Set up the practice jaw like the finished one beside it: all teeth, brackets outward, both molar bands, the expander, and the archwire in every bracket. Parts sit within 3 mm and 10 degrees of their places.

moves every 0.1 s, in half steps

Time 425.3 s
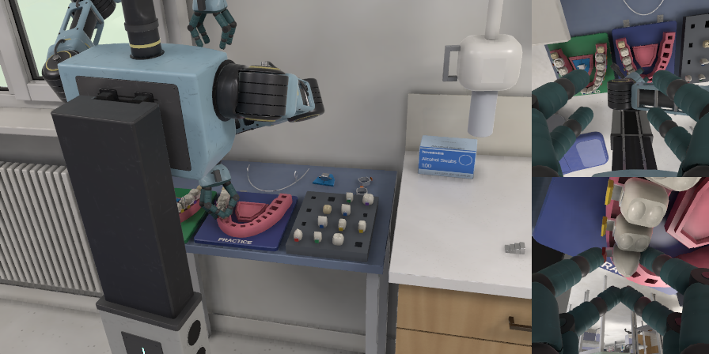C530 R452713566516591463592499539024t518481630i519521631m481506627r481494627e509634562 L454610615500600500593500462050t519533631i519467631m481467631r481533631e381576610

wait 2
Rt500510497i500483494m500493497r500507497
R499502497t500503499i500494498m500498499r500502499
Rt500499500i500501500m500501500r500499500
R499496497t500497500i500503500m500503500r500497500
R501482498t500495500i500505500m500505500r500495500
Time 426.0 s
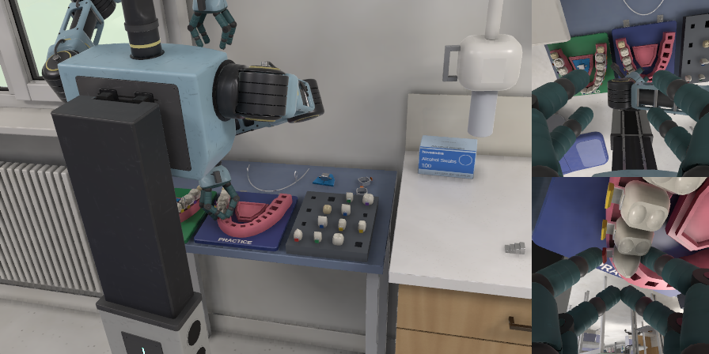C530 R452714566516591463592499539028t518479631i519523631m481508627r481493627e509634562 L454610615500600500593500462050t519533631i519467631m481467631r481533631e381576610

R504464500t500484500i500515500m500521503r500479503
R516450502500496500500t500487500i500513500m500522503r500478503
R537444505498490499500t500492500i500507500m500520503r500480503
R570456512496478499500t500499500i500501500r500488501
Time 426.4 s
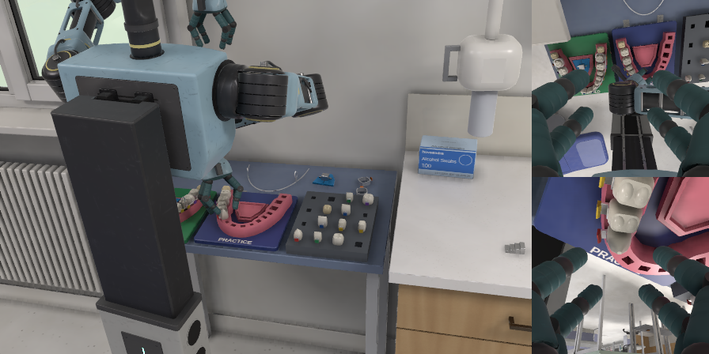C530 R454707567517592463591500541053t518466631i519535631m481527630r481473630e512630562 L454610615500600500593500462050t519533631i519467631m481467631r481533631e381576610

R606474521497468497500m500506501
R639490529495460496500
R659496532495454496500m500502500
R669498534495450496500
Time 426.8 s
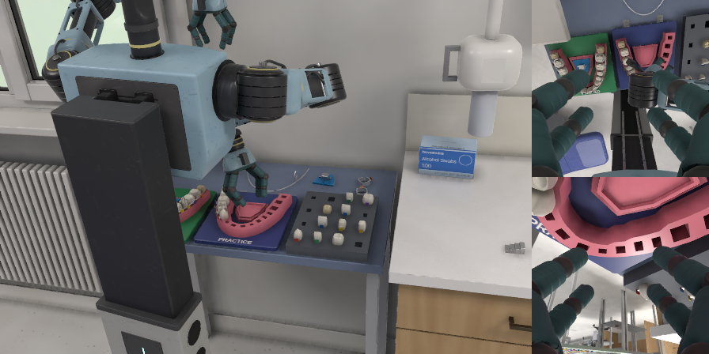C530 R474704571525591466581500559051t518466631i519534631m481532631r481468631e524624559 L454610615500600500593500462050t519533631i519467631m481467631r481533631e381576610

R675498534496448494500e574450462
R675498534496448494500e569452458
R675498536496448494500e560452459
R674504538496448494500e556462455
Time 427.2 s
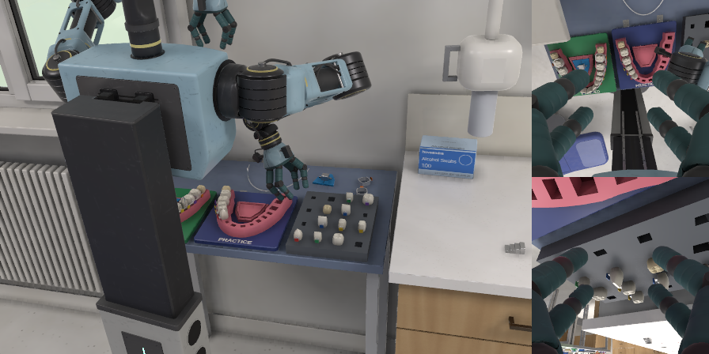C530 R503704577536589473561500580051t518466631i519534631m481533631r481467631e536616552 L455610615500600500593500462050t519533631i519467631m481467631r481533631e381576610

R672510537497448492500
R664516534498450493500
R649520530498454493500e535496458
R619520526500464494500e527510461
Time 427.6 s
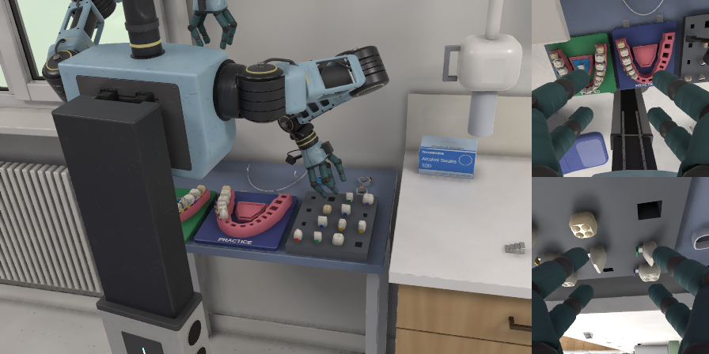C530 R531707583545588483536500593051t518466631i519534631m481533631r481467631e543612544 L455610615500600500593500462050t519533631i519467631m481467631r481533631e381575610

R585518517500474496500e520512469
R548510509
R522506504501492498500
R508502501501496498500
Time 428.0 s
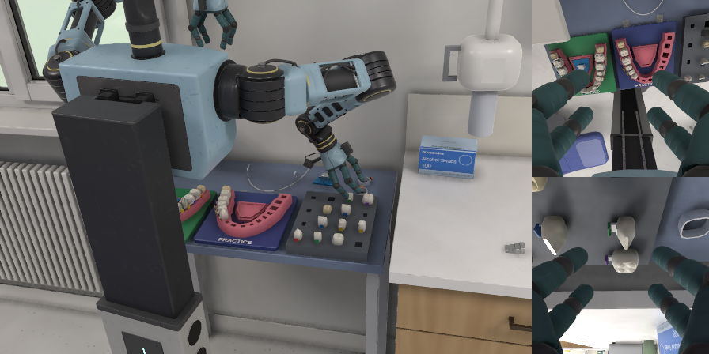C530 R542709586548587487525500597051t518466631i519534631m481533631r481467631e546613541 L455610615500600500593500462050t519533631i519467631m481467631r481533631e381576610

hold
hold
hold
R497504497t500505500i500495500m500495500r500505500
R496510499
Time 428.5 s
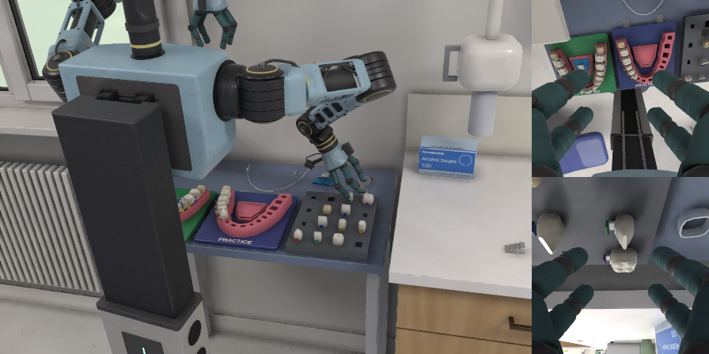C530 R542709586548587488525500597050t518467631i519533631m481533631r481468631e546614541 L455610615500600500593500462050t519533631i519467631m481467631r481533631e381576610

R496524499i500495500
R498536499501500498500t500505500i500495500m500495500r500504500
R498536499i500495500m500495500r500504500
R499528497t500504500i500495500m500495500r500504500
